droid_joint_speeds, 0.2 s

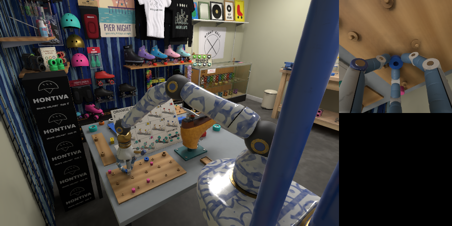R joints -20 65 19 73 -24 45 -66, 543 294 785, 0 0 -100, -37 93 0, 23, tips 0 -19 147, 18 10 147, -17 10 147. Torso joints 570. Base. Camera -185 500 1424, 77 -49 -40, -53 -85 0

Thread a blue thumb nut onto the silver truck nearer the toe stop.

[0.00, 0.00, 0.00, 0.00, 0.00, 0.00, 0.00, 0.95, 0.000, 0.024, -0.012, -0.033, -0.014, -0.020, 0.028, -0.014, -0.019, 0.000, 0.000, 0.000, 0.00]
